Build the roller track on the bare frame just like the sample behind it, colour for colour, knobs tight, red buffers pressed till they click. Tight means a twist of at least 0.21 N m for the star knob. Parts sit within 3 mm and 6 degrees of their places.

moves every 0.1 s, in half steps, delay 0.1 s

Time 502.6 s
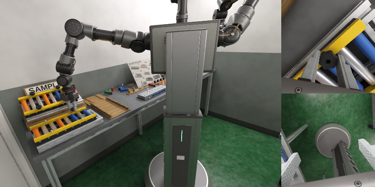C522 R642529532500600500569500427110e679430486 L379610463500600500594500466031e408484479

L502502501500606500500
L502502501500586500500
L502502501500552500500
hold
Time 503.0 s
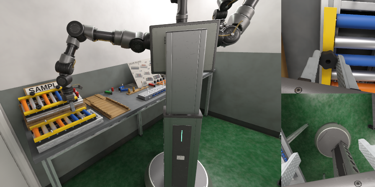C522 R642529532500600500569500428110e679430486 L379610463500600500552500415031e406487486

hold
hold
L500500500500500500500
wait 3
L500500500500500500500
hold
hold
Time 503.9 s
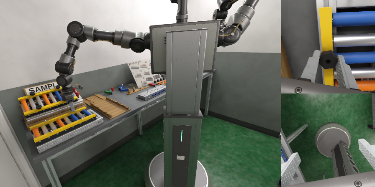C522 R642529532500600500569500427110e679430486 L379610463500600500548500412031e406488487

hold
L500500500500472500510
L502500501500440500508
L502500501500408500500
L500500500500390500500
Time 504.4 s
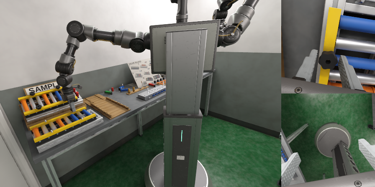C522 R642529532500600500569500428110e679430486 L379610463500600500569500428039e406487486

L500500500500380500500e508486457
L500500500500376500500
L500500500500376500500
L500500500500376500500
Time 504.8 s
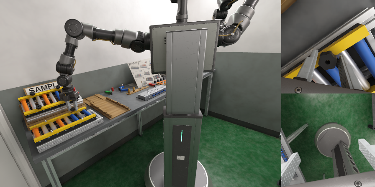C522 R642529532500600500569500428110e679430486 L379610463500600500600500503039e408484478

L500500500500374500500
L500500500500374500500
L500500500500376500500e512502450
L500498500500376500500
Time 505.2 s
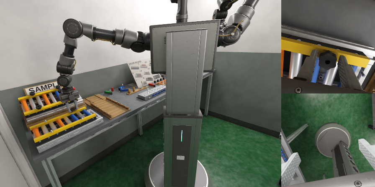C522 R642529532500600500569500428110e679430486 L379610463500600500562500578039e409484469

L500498500500376500500
L500500500500376500500
L500500500500376500500
L500500500498376499500
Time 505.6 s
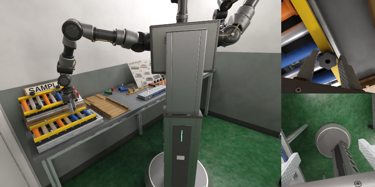C522 R642529532500600500569500427110e679430486 L379610463500600500481500598039e412485460

L500500500498376499500
L500500500500376500500
L500498500500374500500
L500500500500376500500e515530457
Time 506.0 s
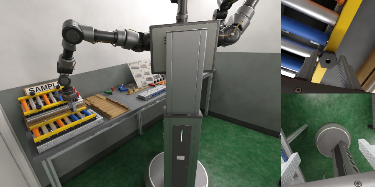C522 R642529532500600500569500428110e679430486 L379610463500600500413500549039e414489452

L500500500500376500500
L500500500500374500500
L500500500500376500500
L500500500500378500500
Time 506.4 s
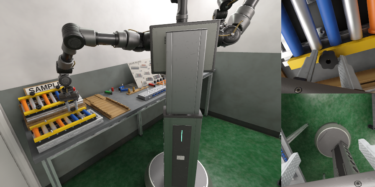C522 R642529532500600500569500428110e679430486 L379610463500600500406500465039e417495443

L500500500500390500500
L500500500500414500461
L500500500500486500500
L500500500500560500500
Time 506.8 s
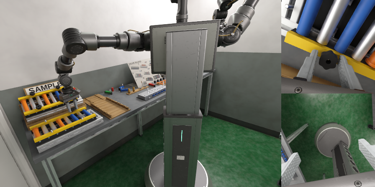C522 R642529532500600500569500428110e679430486 L379610463500600500449500414038e420501438

L502500501500606500500
L502500501498620499500
L502500501498624499500
L500500500500624500500
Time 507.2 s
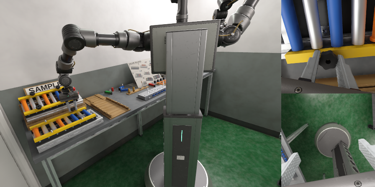C522 R642529532500600500569500428110e679430486 L379610463500600500405500468030e418496442

L500500500500622500500
L500500500500620500500
L500500500500622500500
L500500500500624500500
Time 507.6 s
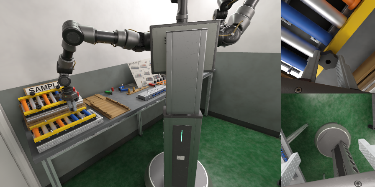C522 R642529532500600500569500428110e679430486 L379610463500600500413500550030e415490449

L500500500500622500500
L500500500500622500500
L500500500499622502500e489488538
L500500500499622502500
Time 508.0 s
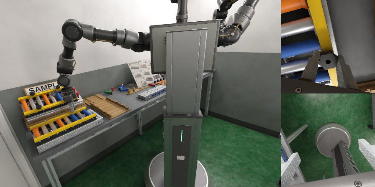C522 R642529532500600500569500428110e679430486 L379610463500600500481500598030e412486458

L500500500500622500500
L500500500500622500500
L502500501500622500500
L502500501500622500500
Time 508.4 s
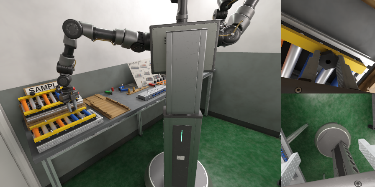C522 R642529532500600500569500428110e679430486 L379610463500600500561500579030e410484467

L502500501500622500500
R502500501 L502500501500622500500
L502500501500622500500e492508540
L502500501500622500500
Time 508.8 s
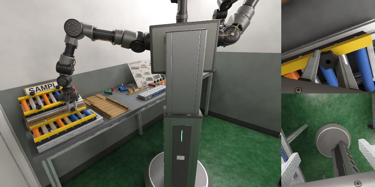C522 R642529532500600500569500428110e679430486 L379610463500600500600500506030e408484476

L502500501500622500500
L502500501500620500500
L502500501500606500500e495512528
L502500501500586500500
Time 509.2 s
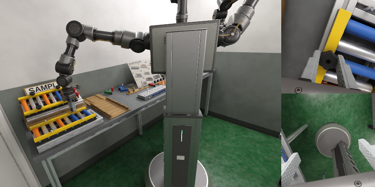C522 R642529532500600500569500428110e679430486 L379610463500600500571500430030e406487485

L502500501500550500500
L502500501500520500500
hold
hold
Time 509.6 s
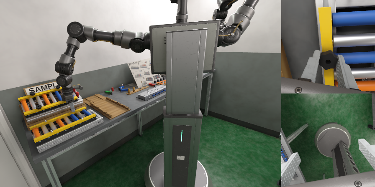C522 R642529532500600500569500428110e679431486 L379610463500600500547500412030e406488487

L502500501500472500510
L502500501500442500509
L502500501500410500500
L502500501500388500500
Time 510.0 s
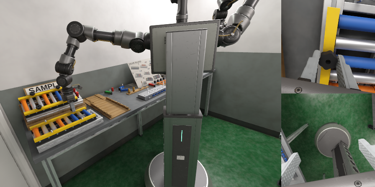C522 R642529532500600500569500427110e679431486 L379610463500600500567500425038e406488486

L498498499500376500500e508484457
L498498499500376500500
L500500500500376500500
L500500500498378499500
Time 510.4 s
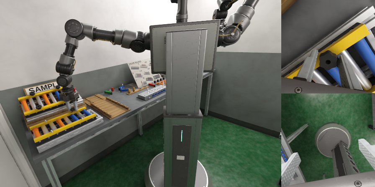C522 R642529532500600500569500427110e679430486 L379610463500600500600500500039e407485478

L500500500498376499500e510496453
L500500500500378500500
L500500500499378502500
L499498497499376502500
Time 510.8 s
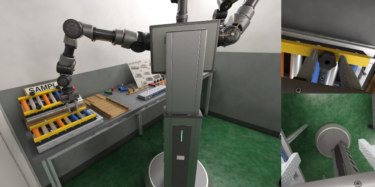C522 R642529532500600500569500428110e679430486 L379611463500600500565500576039e409484469

L500498500500376500500
L502500501500378500500
L500500500500378500500e513514453
L500500500500378500500
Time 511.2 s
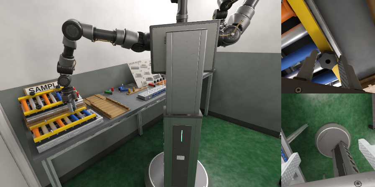C522 R642529532500600500569500428110e679430486 L379610463500600500486500599039e412485461

L500500500500378500500
L500500500500376500500
L500500500500376500500
L500500500500376500500
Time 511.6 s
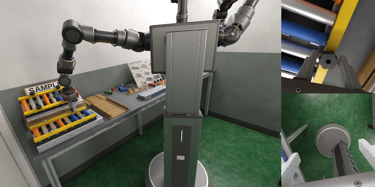C522 R642529532500600500569500428110e679430486 L379610463500600500416500554039e414489452

L500500500501376498500
L500500500501378498500
L500500500498378499500
L500500500498380499500
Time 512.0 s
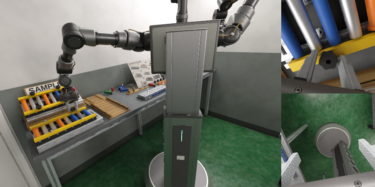C522 R642529532500600500569500428110e679430486 L379610463500600500404500472039e417494444

L500500500500390500500
L500500500500414500461
L500500500500486500500
L499498502500560500500
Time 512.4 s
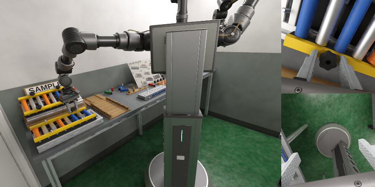C522 R642529532500600500569500428110e679430486 L379611463500600500443500418039e419500439

L500500500500606500500
L500498500500618500500
L500498500500622500500e489472527
L500498500500622500500
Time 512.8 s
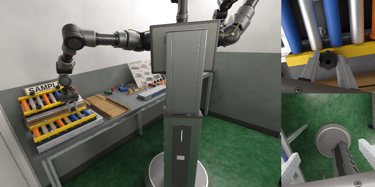C522 R642529532500600500569500428110e679430486 L379611463500600500403500475031e417495443

L502500501500622500500
L500500500500622500500
L502500501500622500500
L502500501500622500500
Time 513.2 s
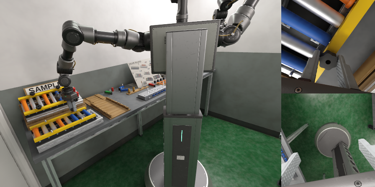C522 R642529532500600500569500428110e679430486 L379611463500600500417500556031e415490450

L502500501500620500500
L502500501500622500500
L502500501500622500500
L502500501500622500500
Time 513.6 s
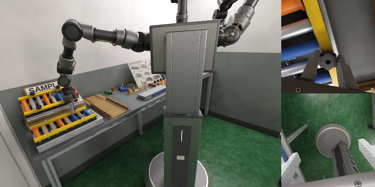C522 R642529532500600500569500428110e679430486 L379611463500600500486500599031e412486459

L502500501500620500500
L502500501500622500500
L502500501500622500500e491498538
L502500501500622500500
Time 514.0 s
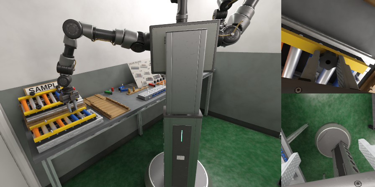C522 R642529532500600500569500428110e679430486 L379611463500600500565500576031e410484468

L502500501500620500500
L502500501500622500500
L502500501500622500500
L502500501500616500500
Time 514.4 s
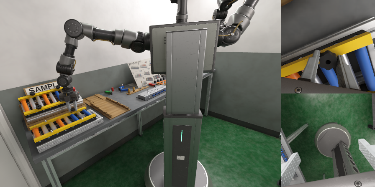C522 R642529532500600500569500428110e679431486 L379611463500600500600500502031e408485476

L502500501500592500500
L502500501500564500500
L502500501500536500500
hold
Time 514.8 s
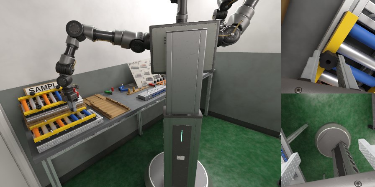C522 R642529532500600500569500428110e679431486 L379611463500600500585500447031e407486483

hold
hold
L500500500500500500500
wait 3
L500500500500500500510
L500500500500500500508
hold
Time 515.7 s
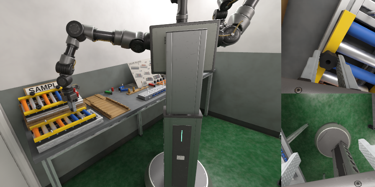C522 R642529532500600500569500427110e679431486 L379611463500600500583500445031e406487484

hold
L500490500
L502472501
L513456513500496500500
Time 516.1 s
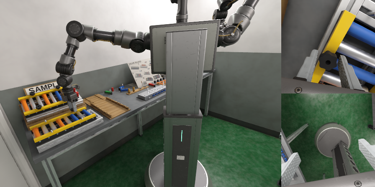C522 R642529532500600500569500427110e679431486 L379610463500600500583500445039e407486484

L541454540500486500500
L568464568500476500500
L586482587501470498500
L593494595501468498500
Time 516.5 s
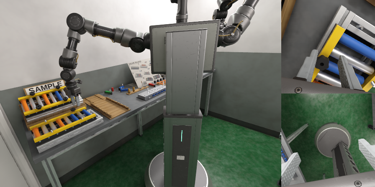C522 R642529532500600500569500428110e679430486 L386602470500600500588500452039e410475486

L593500597501468498500
L593502595500468500500
L593500595500466500500
L596500597500466500500
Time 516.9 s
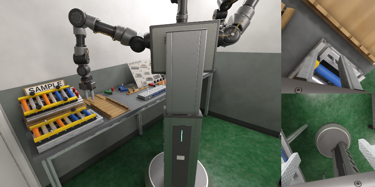C522 R642529532500600500569500428110e679431486 L404602489500600500596500473039e412469490

L595500596498466499500e493514524
L595500596499468497500e490526529
L592500596501468498500
L593502595500466500500
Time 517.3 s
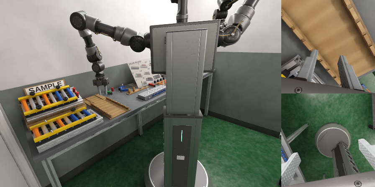C522 R642529532500600500569500428110e679430486 L424601509500600499600500496039e411471495

L596502597500466500500
L594500593500468500500
L590500588500470500500
L580500581500470500500
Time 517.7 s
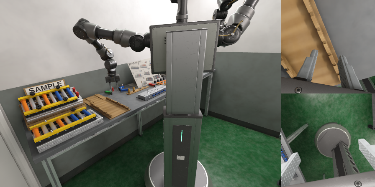C522 R642529532500600500569500427110e679430486 L442602527500600499598500518039e408485506

L556500557502478501500
L531498533502486501500
L518498517502492501500
L517498514500494500500
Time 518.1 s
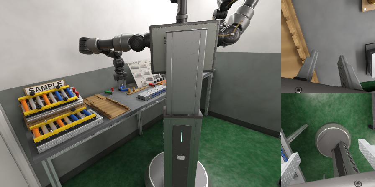C522 R642529533500600500569500428110e679430486 L454602539500600500594500533039e406511511

L517500514500496500500e509546516
L517502514500496500500e509526523
L517502514500494500500e510506531
L517500514500494500500e509502530
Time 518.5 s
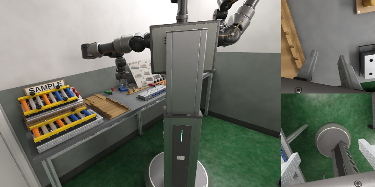C522 R642529532500600500569500428110e679431486 L458602542500600500593500537039e407519514

L517498514500494500500e509498530
L515498513500494500500e510498528
L516498516e511500530
L517500514500496500500e511502530
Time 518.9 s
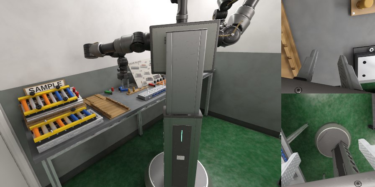C522 R642529532500600500569500428110e679431486 L461602545500600500591500541039e409519520

L532500524500490500500e522500553
L550500536500484500500e537500581
L564498548500480500500e549500596
L578500556500476500500e562498608
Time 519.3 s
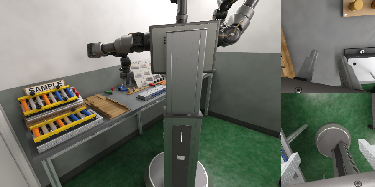C522 R642529532500600500569500428110e679431486 L467602550500600500588500547039e413520531

L596500565500472500500e584486625
L610500570500468500500e606466635
L616498567500466500500e618446629
L619498564500466500500e627438615
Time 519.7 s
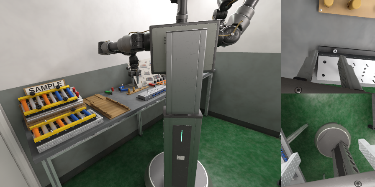C522 R642529532500600500569500427110e679430486 L485602562500600500578500562039e429517555

L618498561500466500500e630452593
L619498559500466500500e622476576
L622500556500468500500e623498562
L622500556501468498500e616500550
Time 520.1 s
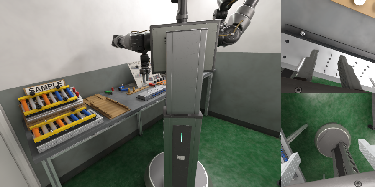C522 R642529532500600500569500428110e679430486 L509602575500600500561500579039e455507575

L622498556501468498500
L620498558501466498500
L620500558500466500500
L620500558500468500500e622502515
